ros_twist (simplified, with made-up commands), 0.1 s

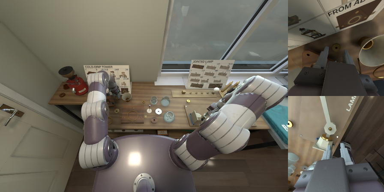R 306 -483 151, -1 0 -100, -83 -56 1, 28. L 566 267 52, -1 0 -100, -51 -86 1, 46. Base. Head 0 54. Camera 16 -1 821, 58 0 -81, 0 -100 0

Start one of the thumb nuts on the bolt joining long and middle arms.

right_twist: {linear: {x: 0.000, y: 0.000, z: 0.000}, angular: {x: 0.00, y: 0.00, z: 0.00}}
right_gripper: {position: 0.028}
left_twist: {linear: {x: 0.000, y: -0.002, z: -0.028}, angular: {x: 0.00, y: 0.00, z: 0.00}}
left_gripper: {position: 0.046}
cmd_vel: {linear: {x: 0.000, y: 0.000}, angular: {z: 0.00}}
head: {pan: 0.00, tilt: 0.00}
